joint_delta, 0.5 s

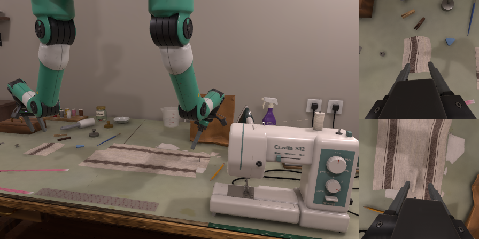R joints 9 24 74 -158 100 78, 390 -172 83, 1 37 -93, 99 10 5, 50. L joints 69 20 89 -159 94 128, 232 569 125, 41 10 -90, 23 -97 0, 50. Torso joints 436. Base. Camera -778 -479 530, 92 30 -26, 31 -95 1

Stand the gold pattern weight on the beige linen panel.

R499501498500499500500 L499501499500499500500 B522530452
